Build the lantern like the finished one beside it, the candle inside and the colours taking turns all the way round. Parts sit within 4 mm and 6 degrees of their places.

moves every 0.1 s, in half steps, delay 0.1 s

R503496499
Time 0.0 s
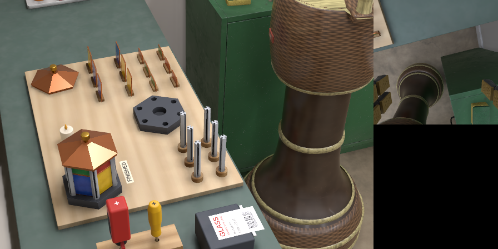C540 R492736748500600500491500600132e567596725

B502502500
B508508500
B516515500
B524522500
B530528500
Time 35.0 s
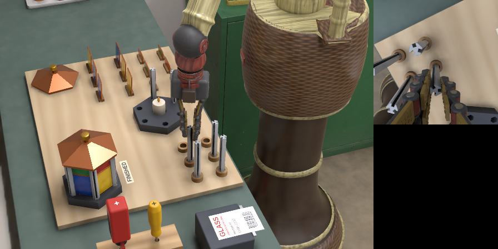C540 R500766562500600500400500509015e541618618

R501466503
R498450506
R498440511
R491436521
R481440533
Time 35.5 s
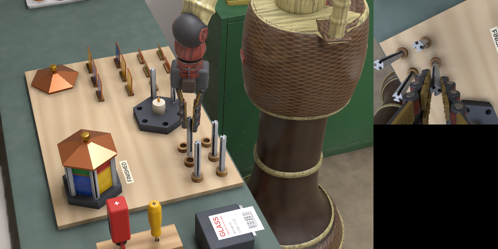C540 R499756563500600500400500509015e544610624

R469456549500502500500
R458474561500504500500
R453490574502506501500
R446504584502506501500
R444508588502506501500
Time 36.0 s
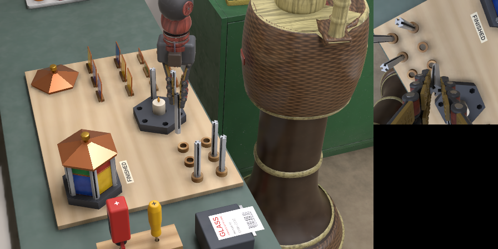C540 R489749578500600500401500512015e541606635

R444508588502506501500
R444508588502506501500
R445510586502506501500
R447514583501506503500
R450518577501506503500
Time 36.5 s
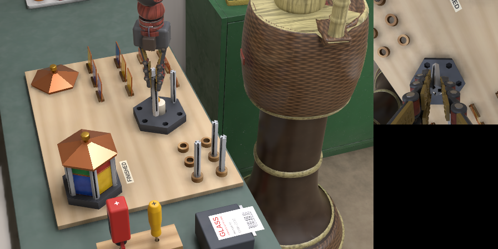C540 R474752599501600500401501517015e534607642

R460518567
R468516553502504501500
R479514536502504501500
R488510523
R495504511
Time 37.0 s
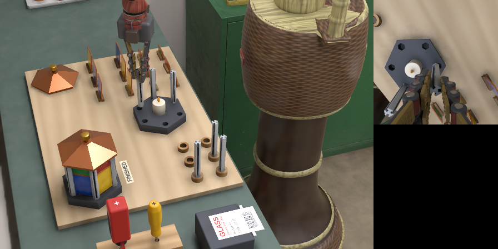C540 R463757615500600500402500521015e526610648

R500498504
hold
hold
R503500499
R501504498
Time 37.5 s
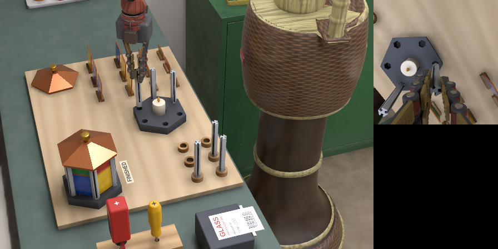C540 R462758616500600500402500521015e526610648

R503508499
R502512501
R503522502
R502530504
R502520504
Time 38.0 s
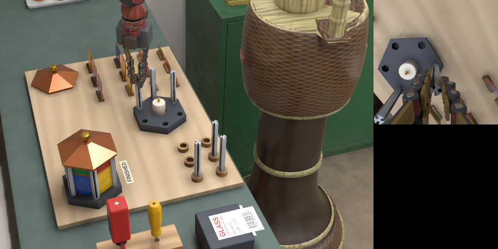C540 R462763615500600500402500521015e524613647

R503504502
R503498502
hold
R503498502498500499511
hold
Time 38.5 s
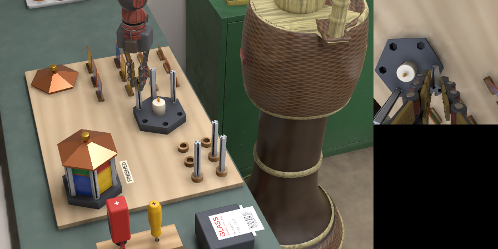C540 R462765615499600500402499521015e523614646

hold
hold
hold
hold
R501494503
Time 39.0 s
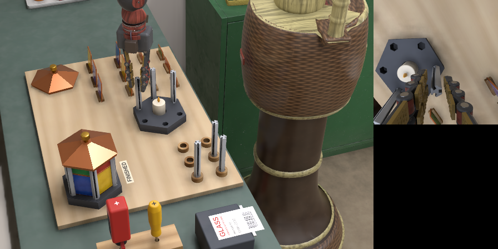C540 R462765615500600500402500521026e522615646

R501482503
R502466504500500500504
R503448502
R504434500
R510428495
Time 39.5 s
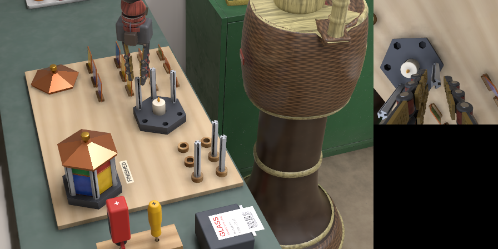C540 R462757615500600500402500521027e525611648

R518430487500498500500
R532446476500494500500
R542464465500492500500
R555486452500490500500
R566502445501490498500
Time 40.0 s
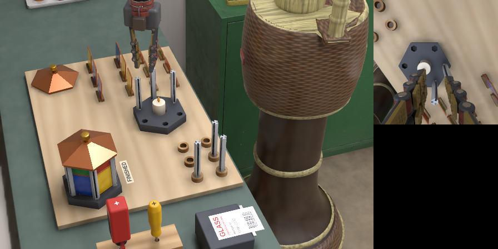C540 R472744607499600500401499516030e537602648

R572512439500490500500
R573516438498488499500
R576518437498488499500
R576518437498490499500
R576518437498490499500
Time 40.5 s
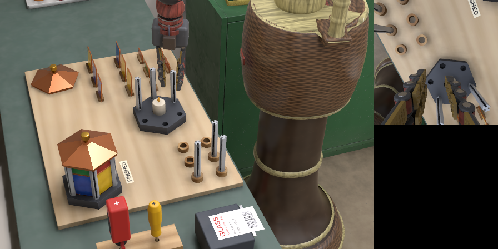C540 R491749589499600500400499506030e544603639

R575518439498488499500
R574516436498488499500
R573516438498488499500
R565516447498490499500
R554512456498492499500
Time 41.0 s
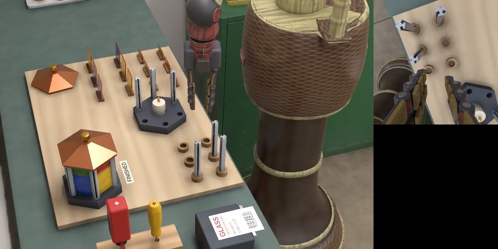C540 R509754574499600500400499496030e550605631

R539508468498494499500
R528504478498496499500
R515500491
hold
Re491502485
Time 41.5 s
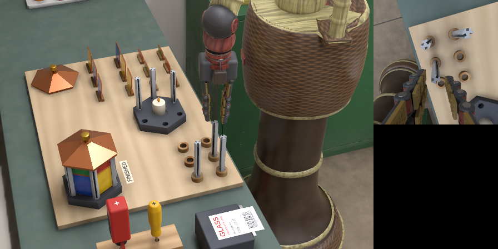C540 R517756567500600500400500493030e553607626

hold
R503498502
R503500502
R502520504500498500500
R501542506
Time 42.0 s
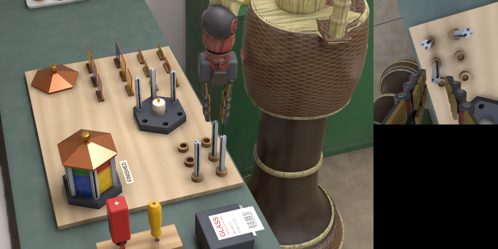C540 R517757567500600500400500492030e553607626

R502548504
R502536501
R502518504
hold
hold
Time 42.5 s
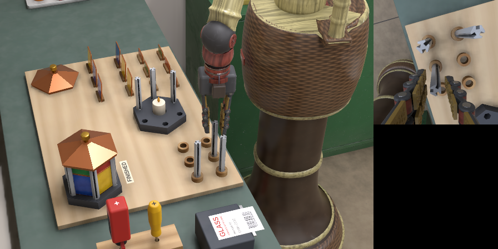C540 R516767567500600500400500492030e550612621

R503496502500500500470
hold
hold
hold
R502496504
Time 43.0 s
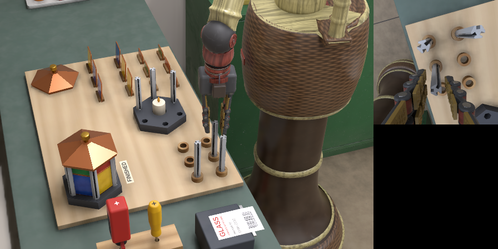C540 R517766567500600500400500492025e550612621

hold
hold
hold
hold
hold
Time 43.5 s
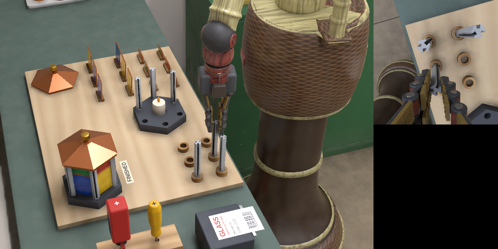C540 R517766567500600500400500492015e550612621

R502494501
R503482502
R502466504
R501450506
R500440507
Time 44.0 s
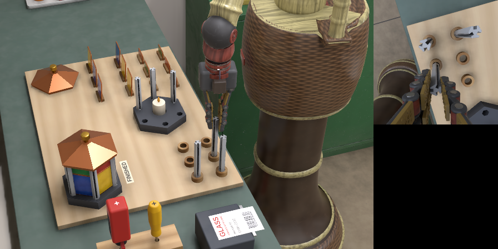C540 R517762567500600500400500492015e551610622

R494436517500502500500
R486440529500506500500
R476456544500508500500
R468472558500510500500
R462490573503514499500
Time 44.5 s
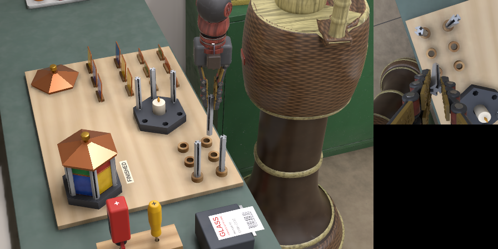C540 R513749575500600499400500496015e554602632

R457502582502516501500
R454508587502516501500
R455508585500516500500
R458514580502516501500
R462522573502514501500
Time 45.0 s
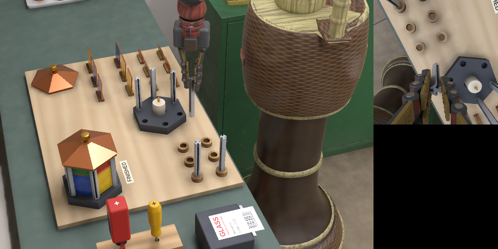C540 R500750596501600499401501511015e549600642

R469524559501512503500
R476522544501512503500
R486520529502510501500
R493516519502506501500
R498508511
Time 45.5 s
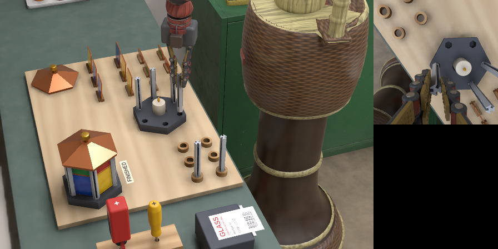C540 R493757608500600500402500521015e542602646

hold
hold
R503500502500502500500
R502506504
R502510504
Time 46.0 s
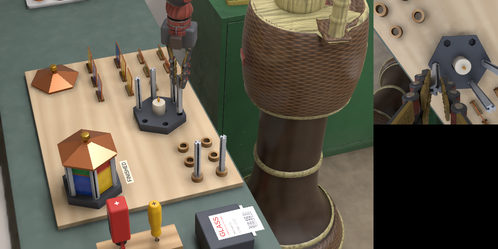C540 R493758609500600500403500523015e542603646

R501514503
R503522502
R503528502
R502520501
hold
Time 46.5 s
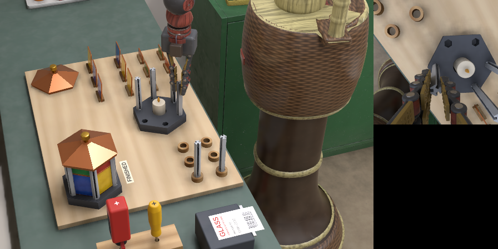C540 R493765609500600500403500523015e538606643

hold
hold
R502498504497500501511
hold
hold
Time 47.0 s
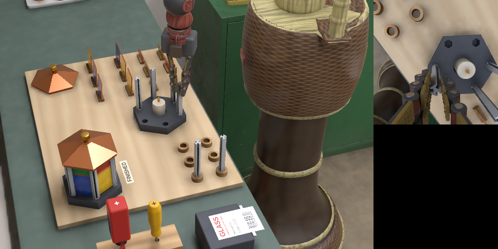C540 R493765609500600500403500523015e538607643

hold
hold
hold
hold
hold
